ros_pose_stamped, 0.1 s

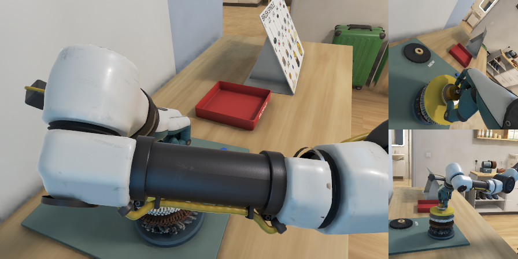R 570 -355 947, 1 0 -100, -30 -95 0, 26, tips 17 18 106, 16 76 107, 6 43 74, -10 40 66, -22 39 59. Base. Camera 484 -57 1250, 6 -78 -62, -100 -2 -6
pose: {position: {x: 0.5701, y: -0.3546, z: 0.9474}, orientation: {x: -0.988, y: 0.154, z: -0.004, w: 0.000}}
gripper: {position: 0.0264}
thumb: {thumb_x: 0.0166, thumb_y: 0.0182, thumb_z: 0.1065}
index: {index_x: 0.0163, index_y: 0.0757, index_z: 0.1075}
middle: {middle_x: 0.0064, middle_y: 0.0434, middle_z: 0.0743}
ring: {ring_x: -0.0099, ring_y: 0.0400, ring_z: 0.0659}
little: {little_x: -0.0217, little_y: 0.0393, little_z: 0.0592}
base: {forward: 0.0000, left: 0.0000, turn_left: 0.000}

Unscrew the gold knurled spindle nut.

pose: {position: {x: 0.5693, y: -0.3535, z: 0.9483}, orientation: {x: -0.967, y: 0.256, z: -0.004, w: 0.000}}
thumb: {thumb_x: 0.0169, thumb_y: 0.0178, thumb_z: 0.1064}
index: {index_x: 0.0164, index_y: 0.0762, index_z: 0.1075}
middle: {middle_x: 0.0064, middle_y: 0.0433, middle_z: 0.0736}
ring: {ring_x: -0.0099, ring_y: 0.0400, ring_z: 0.0654}
little: {little_x: -0.0213, little_y: 0.0392, little_z: 0.0587}
base: {forward: 0.0002, left: -0.0001, turn_left: 0.000}
